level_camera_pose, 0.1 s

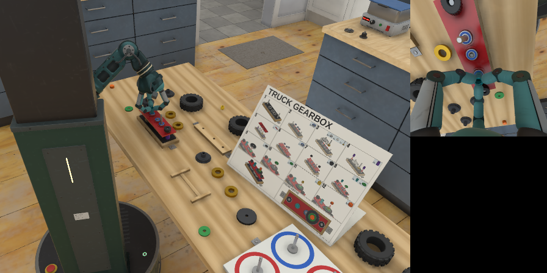R -160 764 1097, 1 100 1, -97 1 23, 13, tips 0 -14 136, 13 8 135, -13 8 136. Base. Camera 836, 3 63 78, 100 -5 0
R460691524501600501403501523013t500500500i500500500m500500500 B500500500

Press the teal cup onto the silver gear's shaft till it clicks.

R460694524500600500403500523000t500516488i478487480m522487479
